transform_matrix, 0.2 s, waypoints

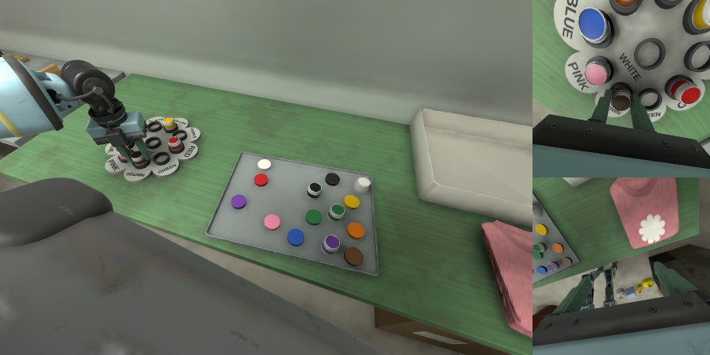R 394 -303 1083, 0 0 -100, 0 -100 0, 110. L 402 526 891, 0 0 -100, 63 -77 0, 33. Base. Head 25 52. Camera 177 32 1317, 56 26 -78, 42 -91 0
right matrix: 1.000 0.000 0.000 0.394 0.000 -1.000 0.000 -0.303 0.000 0.000 -1.000 1.083; gripper: 0.110
left matrix: 0.774 0.633 -0.001 0.402 0.633 -0.774 0.001 0.526 0.000 -0.001 -1.000 0.891; gripper: 0.033
base: 0.000 0.000 0.000
head: 0.435 0.902

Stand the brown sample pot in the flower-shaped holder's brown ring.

left matrix: 0.774 0.633 0.000 0.402 0.633 -0.774 0.001 0.526 0.001 -0.001 -1.000 0.890; gripper: 0.047
